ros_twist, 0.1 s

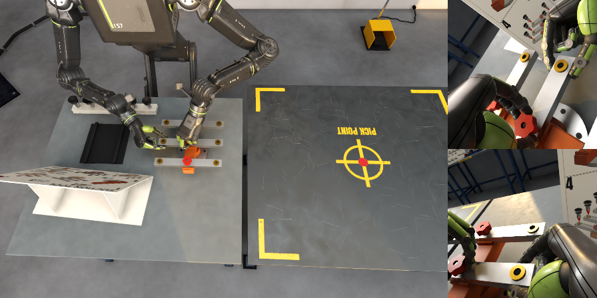R 431 107 81, 2 84 -54, 100 -3 -1, 14, tips 14 26 124, 15 64 125, 6 45 62, -10 43 56, -22 42 51. L 428 211 104, 0 1 -100, -84 54 1, 24, tips 15 -27 124, 24 -65 125, 6 -66 125, -10 -42 57, -22 -41 51. Base. Camera 897 385 965, -45 -4 -89, -5 100 -3

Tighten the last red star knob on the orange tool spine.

right_twist: {linear: {x: 0.000, y: 0.000, z: 0.000}, angular: {x: 0.00, y: 0.00, z: 0.00}}
right_gripper: {position: 0.000}
right_thumb: {thumb_x: 0.000, thumb_y: 0.000, thumb_z: 0.000}
right_index: {index_x: 0.000, index_y: 0.000, index_z: 0.000}
right_middle: {middle_x: 0.000, middle_y: 0.000, middle_z: 0.000}
right_ring: {ring_x: 0.000, ring_y: 0.000, ring_z: 0.000}
right_little: {little_x: 0.000, little_y: 0.000, little_z: 0.000}
left_twist: {linear: {x: -0.003, y: -0.007, z: -0.001}, angular: {x: -0.04, y: -0.04, z: -1.37}}
left_gripper: {position: 0.008}
left_thumb: {thumb_x: 0.000, thumb_y: 0.000, thumb_z: 0.000}
left_index: {index_x: 0.000, index_y: 0.000, index_z: 0.000}
left_middle: {middle_x: 0.000, middle_y: 0.000, middle_z: 0.000}
left_ring: {ring_x: -0.009, ring_y: -0.007, ring_z: -0.008}
left_little: {little_x: -0.006, little_y: -0.016, little_z: -0.014}
cmd_vel: {linear: {x: 0.000, y: 0.000}, angular: {z: 0.00}}
